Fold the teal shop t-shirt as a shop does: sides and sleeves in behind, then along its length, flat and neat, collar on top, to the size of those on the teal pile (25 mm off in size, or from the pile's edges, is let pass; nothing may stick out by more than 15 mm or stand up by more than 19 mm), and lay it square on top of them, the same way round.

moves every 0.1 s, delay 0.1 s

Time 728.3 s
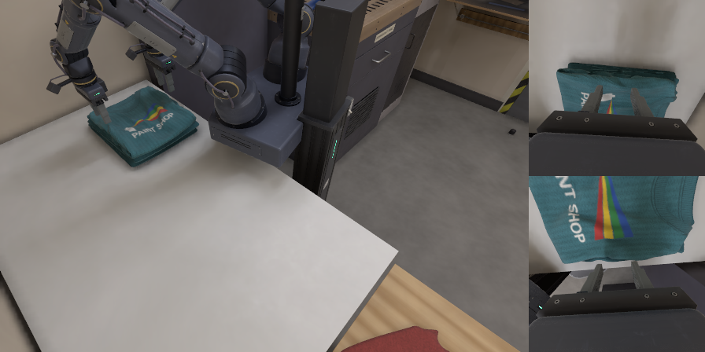C549 R410660497500600500428500569052e465553525 L367660452500600500427500569051e417551417

R489499512 L488499512
R488499512 L489499512
R489499511 L489499512
R490499511 L490499511
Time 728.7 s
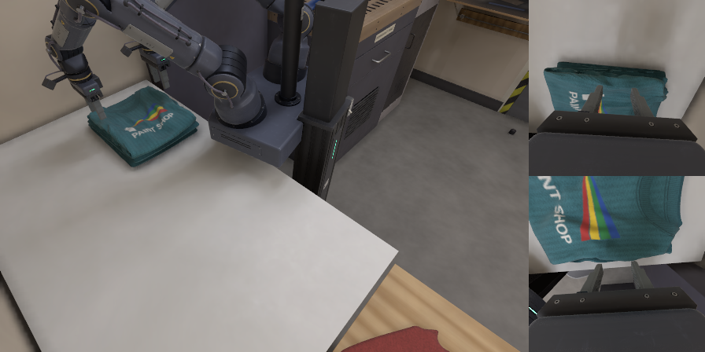C549 R404660502500600500428500569052e463555528 L361660457500600500427500569051e413554420

R491500509 L492499509499501500500
R494500507 L494499507
R497499504 L497499504500500500500
hold
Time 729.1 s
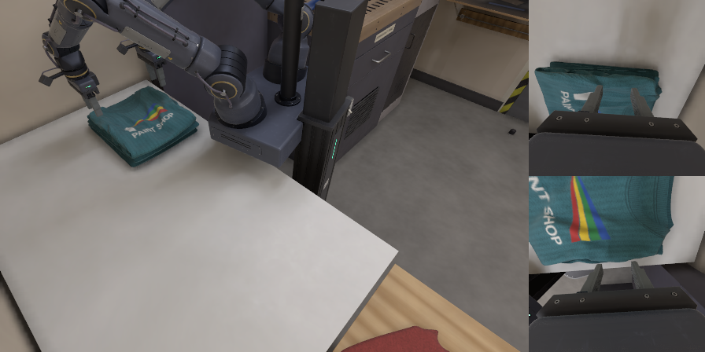C549 R400660505500600500427500569052e461557530 L358660461500600499428501569051e410557423

hold
R508500494500500500497 L502502500500500500497
R514502488 L503506499500500500496
R519504483 L504509498
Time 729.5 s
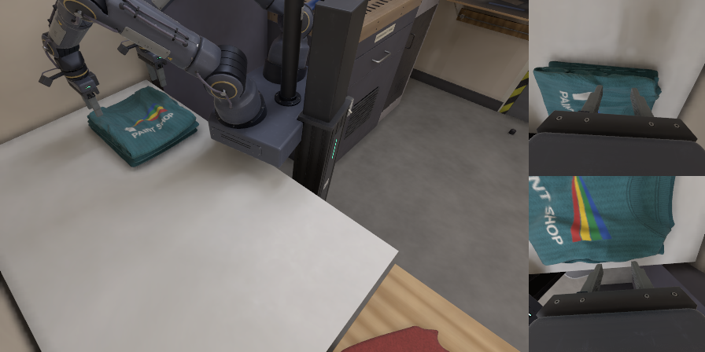C549 R402660504500600500428500569052e462557530 L358661461501600500428501569051e410557423

R520506481500500500496 L505510497
R520509481500500500496 L505511498500500501500
R519511481500500500496 L504513498500500501496
R517512483500500500496 L503513499
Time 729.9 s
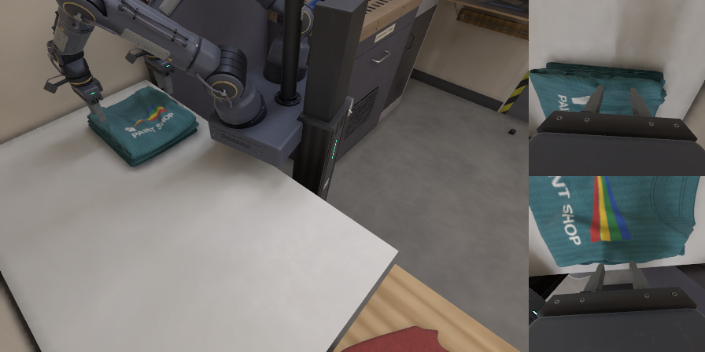C549 R410663496500600501428499569043e463555525 L359666460500600500428500569043e409558423

R514514485 L504514499
R509515489 L503514500
R506515493 L503513500
R503516496 L502512502
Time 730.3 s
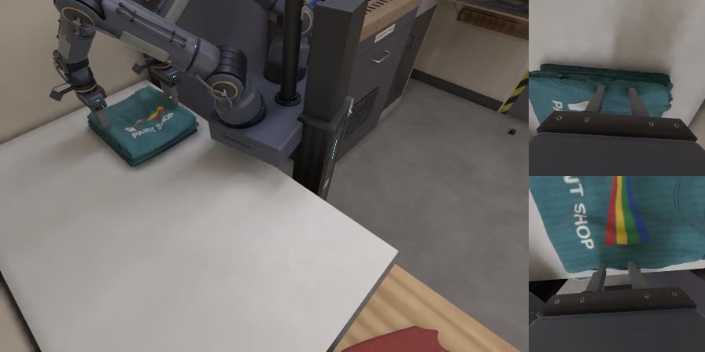C549 R414670490500600501427499569041e462556520 L360672459500600500428500569043e407561423

R500515497 L503511502500500500497
R500515498 L503510502
R500513499 L503508502
R500508500
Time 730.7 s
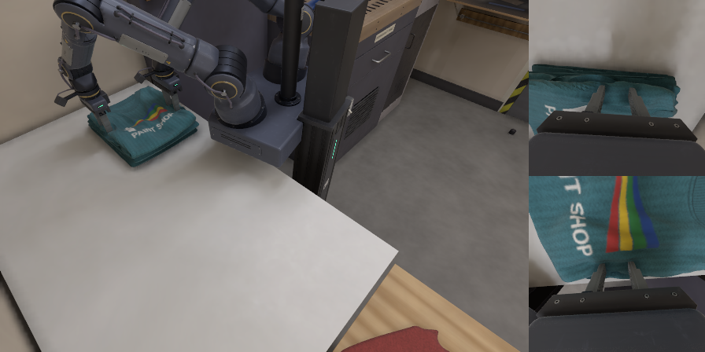C549 R414677489500600501428500569041e459560518 L361677460500600500428500569043e405563424

hold
R501500500
L501500500
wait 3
L501501501
R501502500499500500500 L501502501
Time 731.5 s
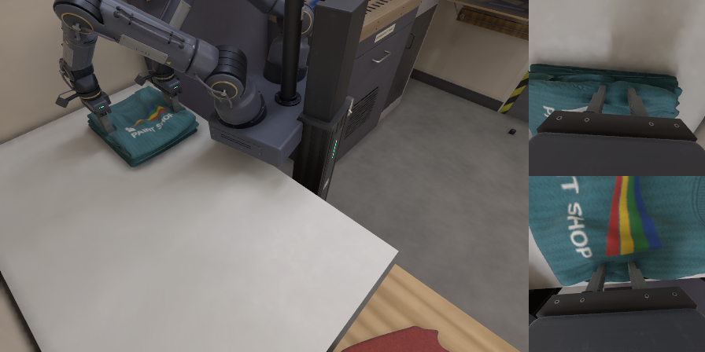C549 R414678489500600501428500569041e458561517 L361678460500600500428500569040e404564425

R501503500 L501503501501499501500
R501503500
R501503500 L502502500500500500500
L502503500
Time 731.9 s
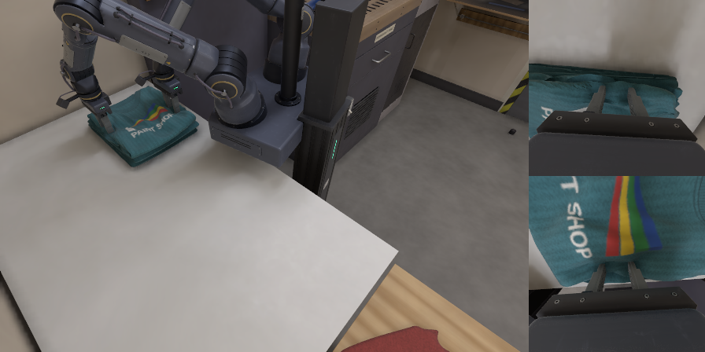C549 R414679488500600500427500569041e458562518 L361678460499600500427499569040e404564425

R501503501
hold
R502503500 L502503500
R502504500 L502504500
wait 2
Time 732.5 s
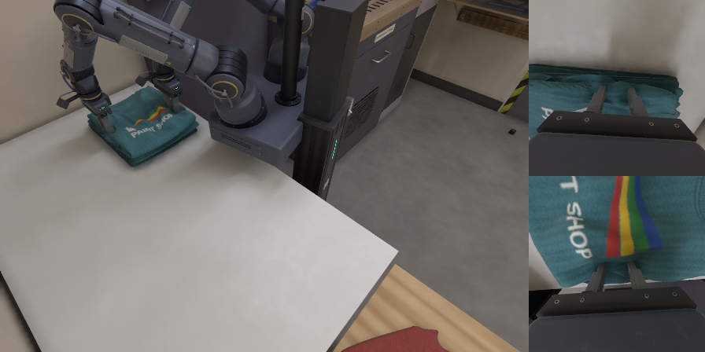C549 R414679488500600500428500569040e458562518 L361679460500600500428500569040e404565425

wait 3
R501497501 L502499500
R501490501 L502493500
R502486500 L502489501
R503484499 L502486500
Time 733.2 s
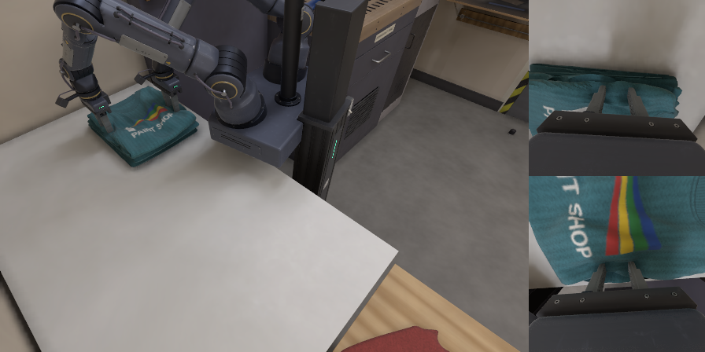C549 R414677489500600500428500569041e458561518 L361677460500600500428500569040e404564424

R508485495 L504485498
R515489490 L506487495
R520493486 L508491491
R522498485 L509496489
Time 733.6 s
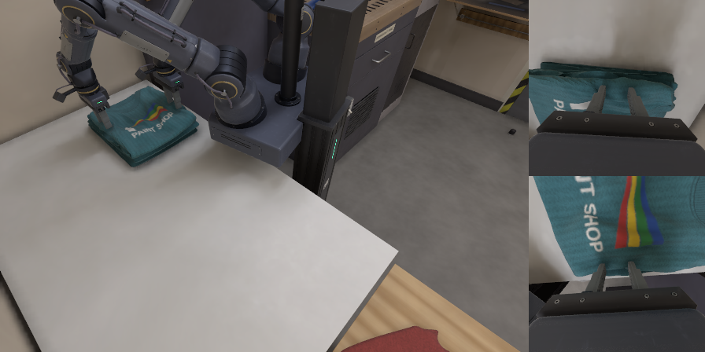C549 R418671486500600500427500569041e462556518 L362672459500600500427500569040e407560423

R522502484 L509503490
R519507487 L507509492
R513511491 L505512496
R505512496 L504512500
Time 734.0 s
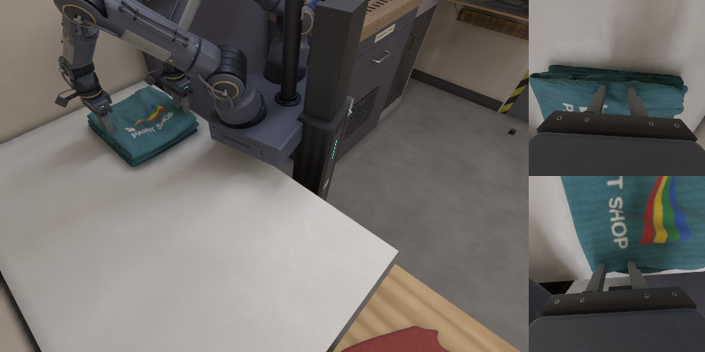C549 R426673479500600500427500569041e465554513 L365674454500600500428500569040e409559421

R501513498 L504512503
R499513499 L504510503
R500508499 L503506502
R501503500 L502502501
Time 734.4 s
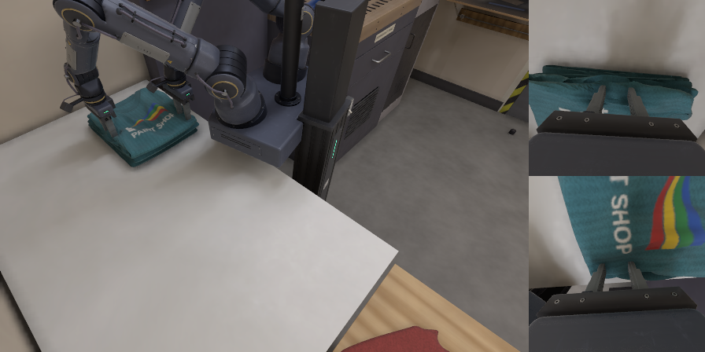C549 R426678478500600500428500569041e462557510 L366678455500600500427500569040e407561422

hold
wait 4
R500500500 L502502501501500499500
R500501500
R501502500
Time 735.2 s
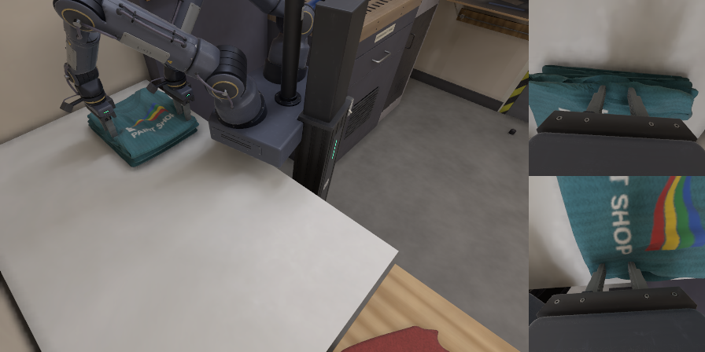C549 R426679478500600500428500569041e462558510 L366678455500600500428500569040e407562422

R501502500 L502503501
R501503500
L502503501
hold
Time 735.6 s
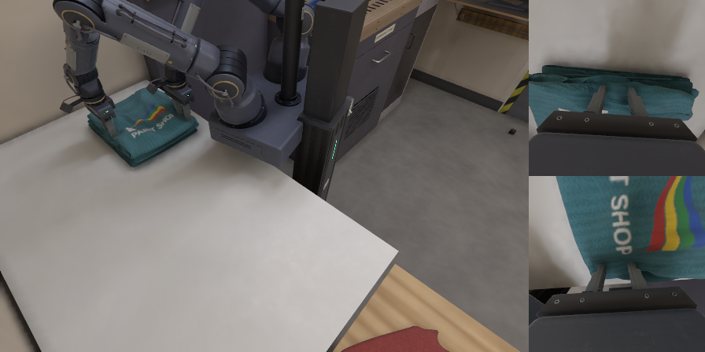C549 R426679478500600500428500569041e462558510 L366679455500600501428500569040e406562421

R501503500
hold
L502504501
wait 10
R501499500 L502497501
R501494500 L503491501
R501491500 L502488501
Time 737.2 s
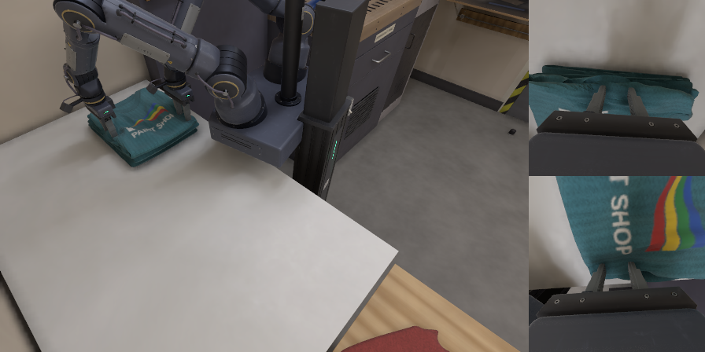C549 R426679478500600500428500569041e462558510 L366678455501600501427500569040e407562421

R501488501 L502485501
R501487501 L506486496
R500487502 L511489491
R497489505 L515492485
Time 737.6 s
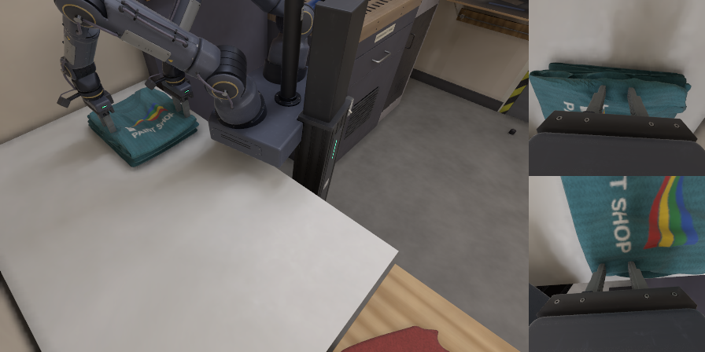C549 R425674478500600500428500569041e464555511 L367673455501600501428500569040e410558420

R494491508 L518494481499500501500
R492496511 L520498479
R493503511 L521502481
R495508508 L518505483
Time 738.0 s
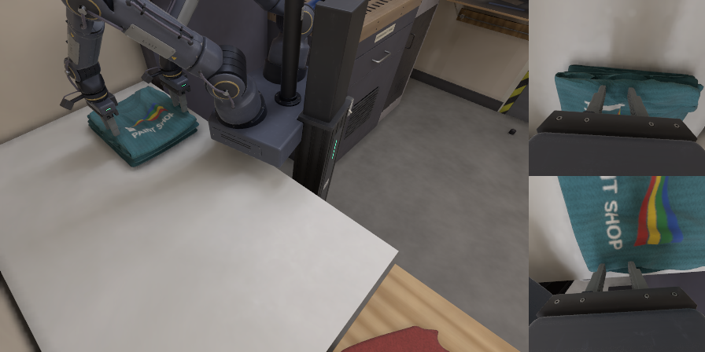C549 R423671481500600500427500569041e464554514 L374671447500600500428500569040e415553416

R497510504 L514507486
R499510501 L509509493
R500511500 L506512498
R500510499 L503513502
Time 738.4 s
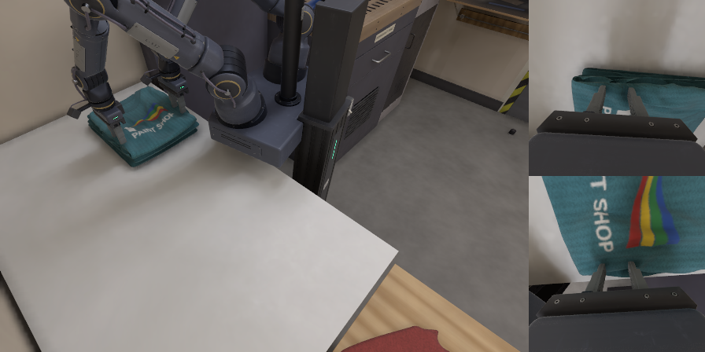C549 R421675483500600500427500569041e462557515 L379674441500600500428500569040e417552414

R500509499 L503512503
R501506500 L502507502
hold
hold
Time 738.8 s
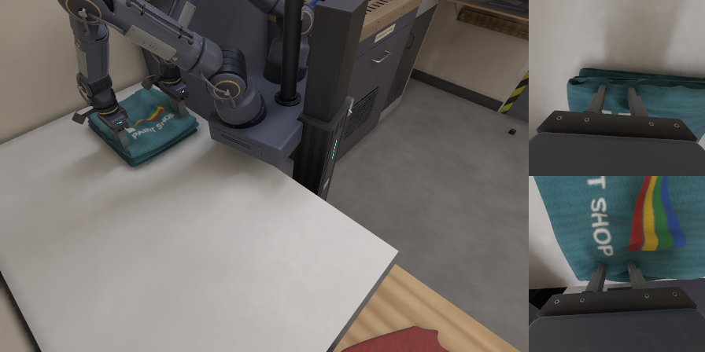C549 R420679483500600500428500569041e460559514 L380678442500600500428500569040e414554415

hold
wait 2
L501501499500500499500
R501502500501500501500
L501502499
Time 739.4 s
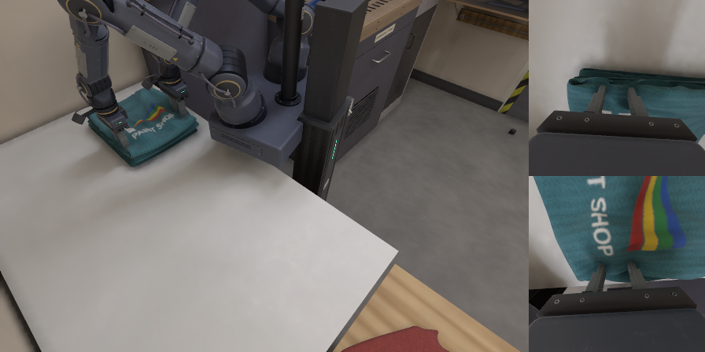C549 R420679483500600500428500569041e460559514 L380679442500600500428500569040e414555415

R502503501500500500500
R501503501 L501503499
hold
R501503500
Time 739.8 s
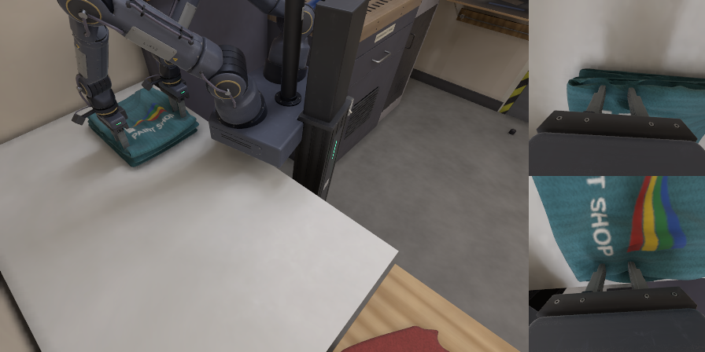C549 R420679483500600500428500569041e460559513 L380679442500600501428500569040e414555414

R501504501
L501503500
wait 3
R502497500 L501497499
R502491500 L501490499
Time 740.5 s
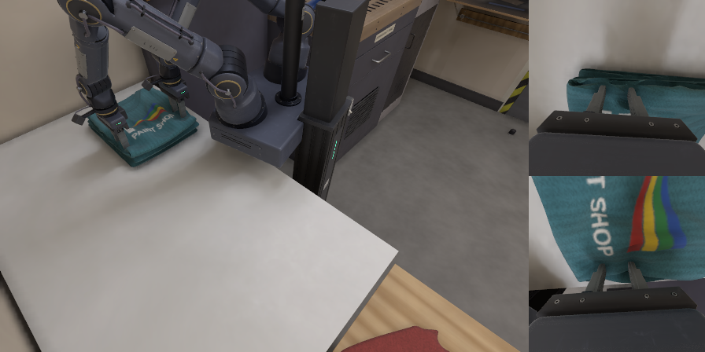C549 R420679483500600500428500569041e460560513 L380679442500600501428500569040e414555414

R502485500 L501485500499499500500
R502481500 L502481501
R502480500 L502480501
R501481501 L501480500
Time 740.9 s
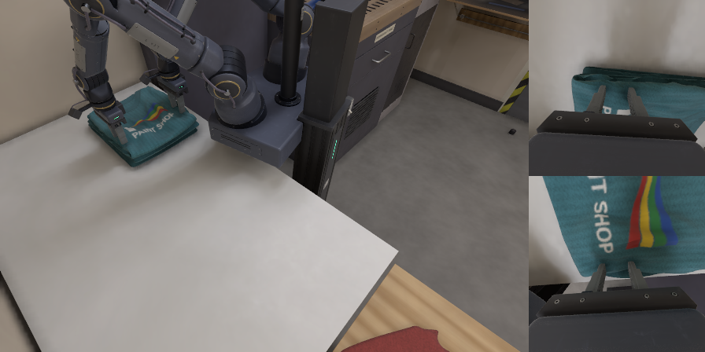C549 R421673483500600500428500569041e462556515 L380673442500600500427500568040e417552414

R501483501500500499500 L501482500
R501484501 L501484501
R500485502 L501485501
R500487502 L501486501
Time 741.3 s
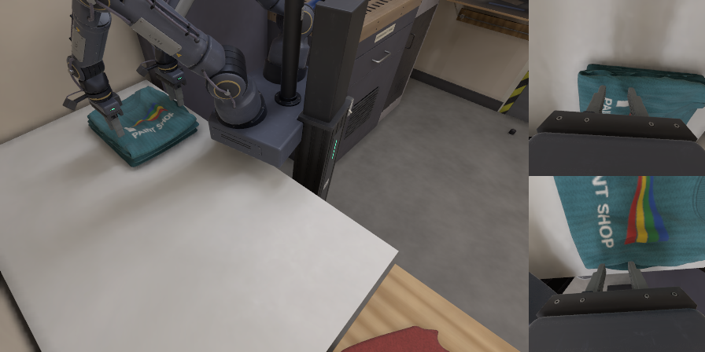C549 R420665483501600500428500569041e465553517 L380665442500600500427501568040e422548413

R500489502 L501488501
R500490502 L501491502
R500493503 L500493502
R500495503 L500495502
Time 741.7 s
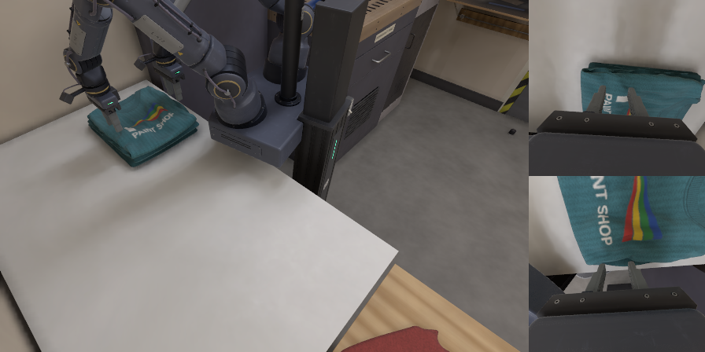C549 R420661484501600500428500569041e467550518 L380661442500600500427501568040e425546413

L501497501
hold
R501499500
hold
R501499501500500501506 L501499501500500500506
R498500503 L499499503
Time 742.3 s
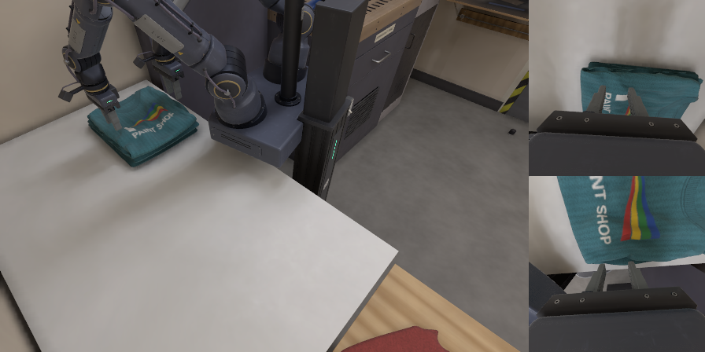C549 R420660484501600500428500569041e468550519 L379660442500600500427501568040e426545413

R495500506500500500514 L496499506500500500515
R493499508 L493500508
R492499510500500500515 L491499510500500501521
R491499510 L490499511
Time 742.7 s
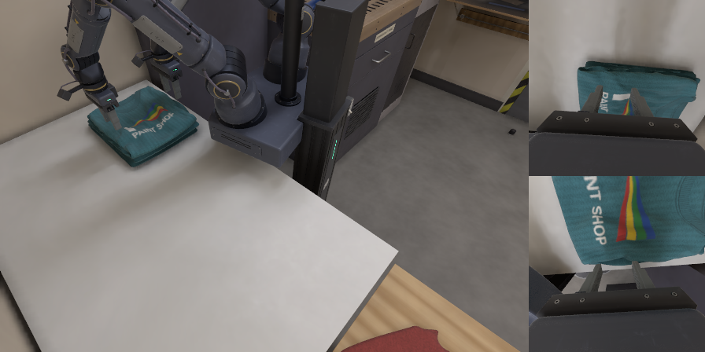C549 R417660487500600500428500569055e467551520 L377660444501600500427501568055e424546414

R489499511500500501510 L490499511500500500511
R489499512 L489499511
R489499512500500500510 L489499512500501501510
R488499512 L489499513
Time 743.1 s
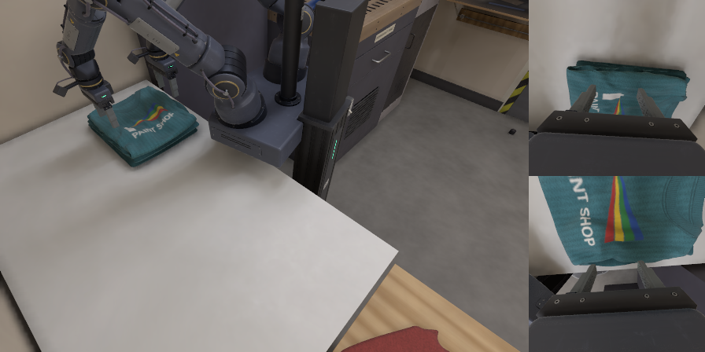C549 R413660491500600500427500569075e466552523 L373660449501600500427501568075e420549416

R489499512500500500509 L489499512500500500508
R490499511 L490499511
R491499510500500501506 L491499510500500500506
R492500508 L493499509
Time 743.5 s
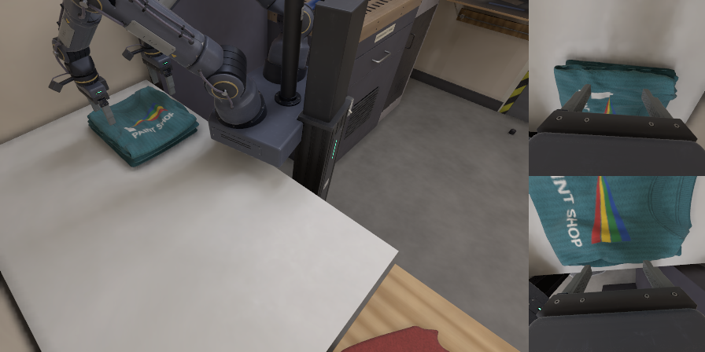C549 R407660496500600500428500569094e464554525 L367660454500600500428500569094e416551419

R494500507 L494499507
R497499505 L497499504
hold
hold
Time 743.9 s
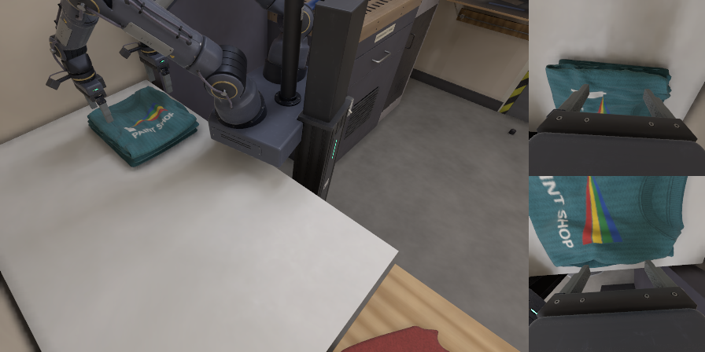C549 R404660499500600500428500569100e462556527 L364660457500600500428501569100e414553420

hold
R503500495500500500496 L505499499500500501496
R504500491 L510499497
R505501488 L513500495
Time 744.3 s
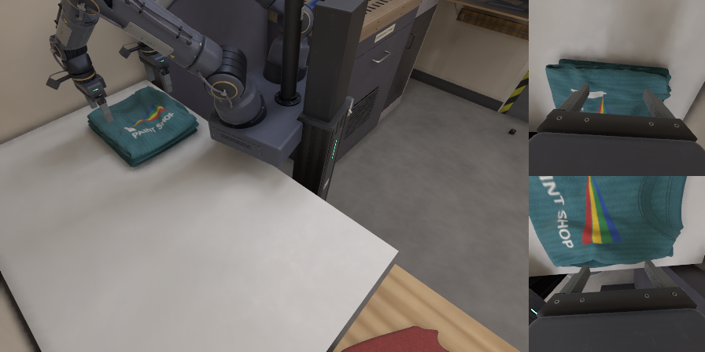C549 R404660498500600500428500569100e463556526 L365660457500600500428500569100e415553420

R505501487 L514501495
R505502486500500500496 L514502495500500500496
R505503486 L514503495
R504505487500500500496 L515504495500500500496
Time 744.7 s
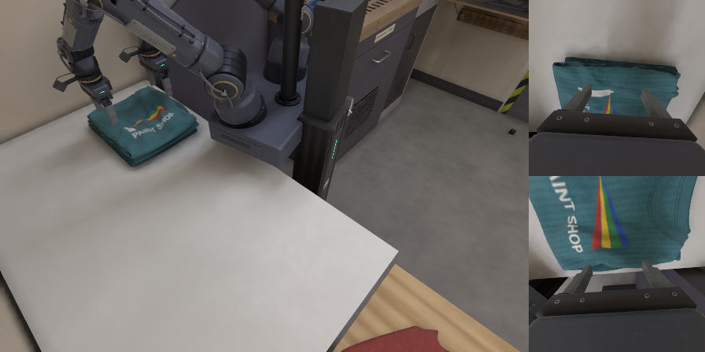C549 R406661493500600500428500569092e462556523 L370661455499600500428500569092e417550419

R504505487 L514504495
R504505488500500500496 L513505496500500500496
R504506490 L512506497
R504508492500500500496 L511507497500500500496
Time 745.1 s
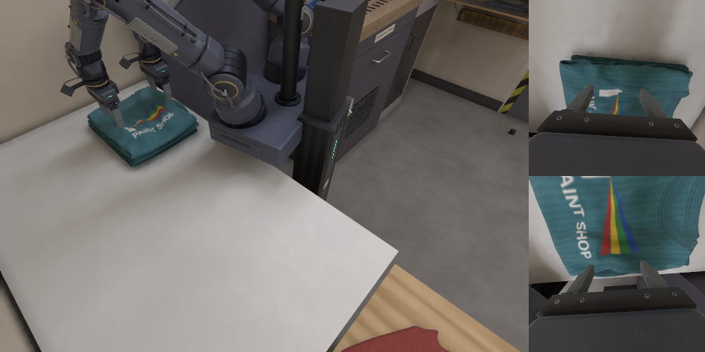C549 R407663487500600500428500569084e461557519 L376663452499600500428500569084e419549418

R503508493 L508507498
R502509495500500501496 L507509498500500500496
R502511496 L506511499
R502513497500500500496 L506513499500500500496
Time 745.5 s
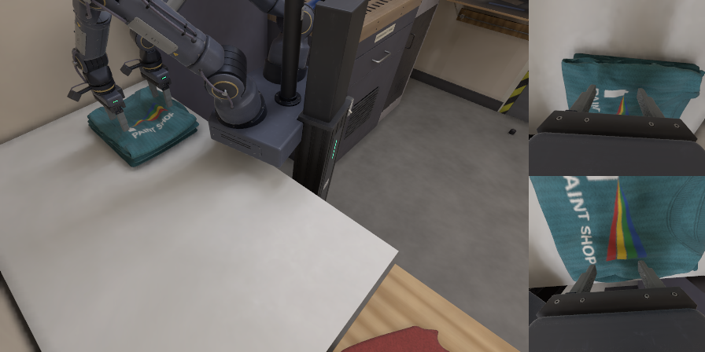C549 R408667484500600501428499569076e460559517 L379667451499600500428499569076e419549418

R501512498 L504512500
R500511500500500500496 L502511501500500500496
R501511500 L502510501
R501510500499500500496 L501509501500500500496
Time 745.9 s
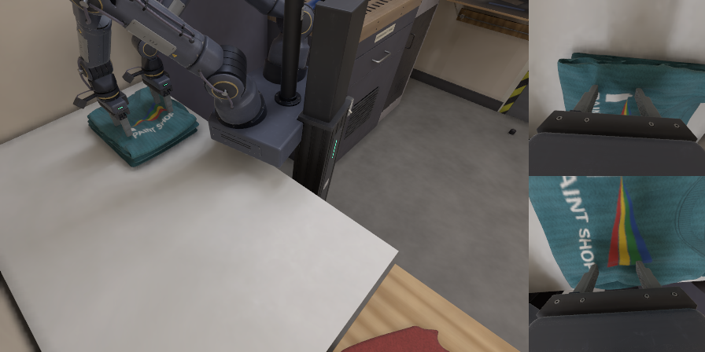C549 R408672483500600501428500569068e458562515 L380672451500600500428500569068e416552419

R501509500 L502509501
R501508501500500500496 L501508501500500501496
R501507501 L501506500
R501504500500500501496 L501504500500500500496
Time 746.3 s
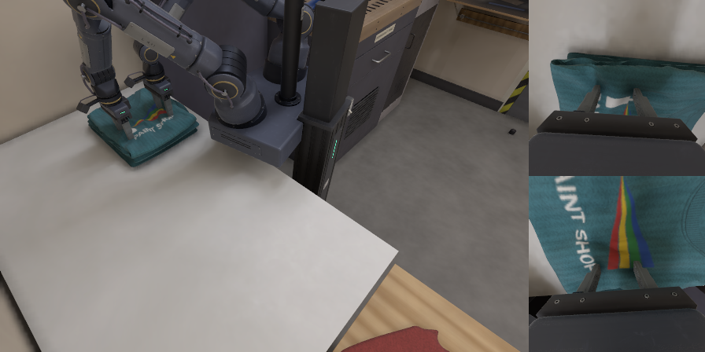C549 R408677483500600500428500569061e456565515 L380677451499600500428499569060e413554420

hold
R501500500500500500496 L501499501500500500496
hold
R502500501500500500496 L501499501500500500496
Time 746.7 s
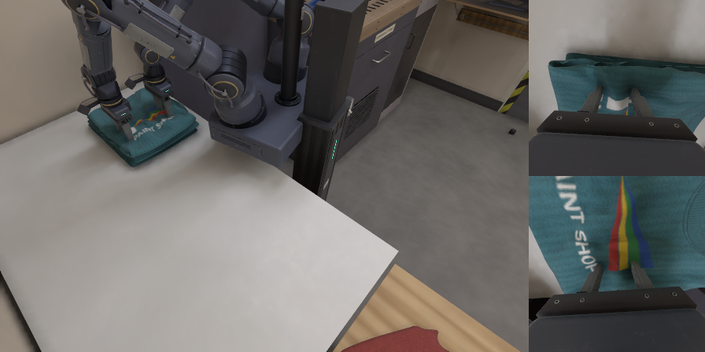C549 R407678483500600500428500569053e456565514 L380678451500600500428500569052e413555420

hold
R501499501500500500496 L501500500500500501496
hold
R501501500500500501496 L502500500500500500496
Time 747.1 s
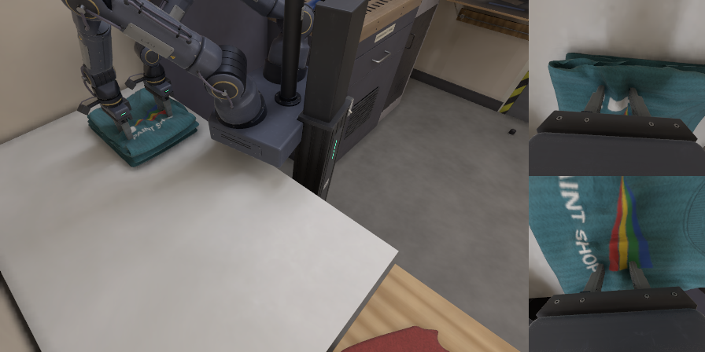C549 R408678483500600500428500569045e456565514 L380678451499600500428499569045e413555420

R501502501 L502501500
R501502501500500500497 L502503500500500500496
R501503501
R501503501500500500497 L501501501500500500496
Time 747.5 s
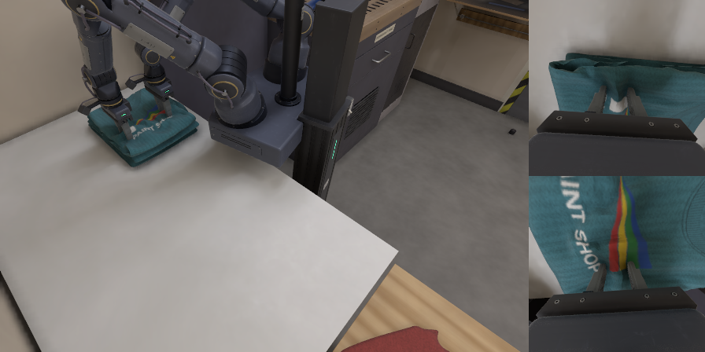C549 R408678483500600500428500569039e456566514 L381678451499600500428499569037e412555420

R501503501 L501502501
L501503501500500500496
R501503501
R501504501501500501500
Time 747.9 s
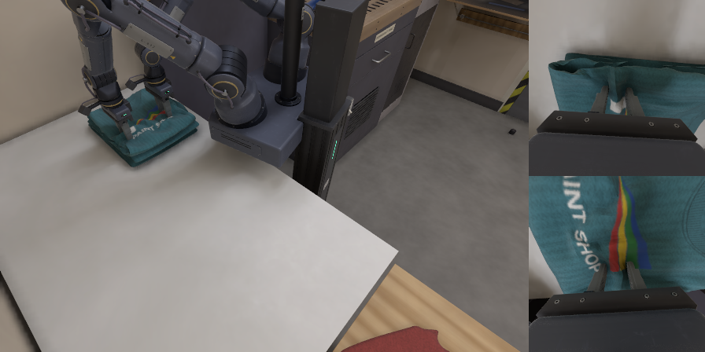C549 R408679483500600499428501569037e455566515 L380679451499600500428500569031e412555420

L502503500
hold
hold
hold
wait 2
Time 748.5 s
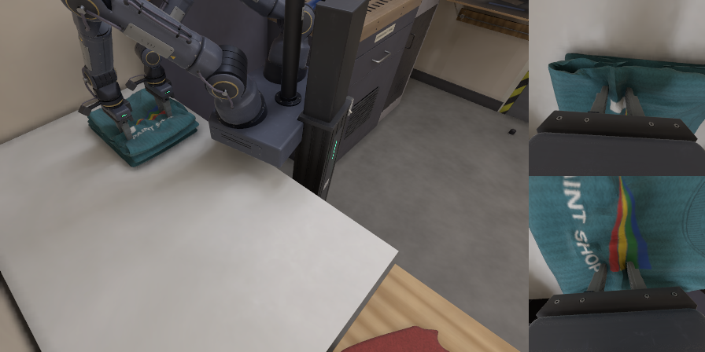C549 R408679483500600500428500569037e455566514 L380679451499600500428499569031e412555420

hold
R500500502 L501499501
R500496502 L501495501
R501492502 L501492501
R501489501500500500503 L502489501
R501488501 L501487501500500499500
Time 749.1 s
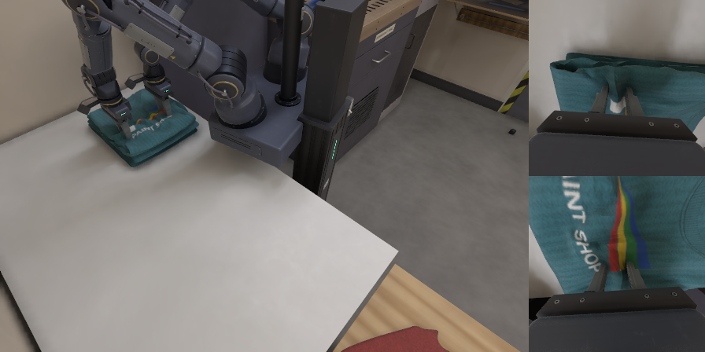C549 R407677483500600500428500569036e456565515 L380677451500600500428500569030e413554420

R499486502500500500506 L500487501500500499504
R499486503 L499487502
R498487504500500500512 L497487503500500500511
R494487509 L491486508
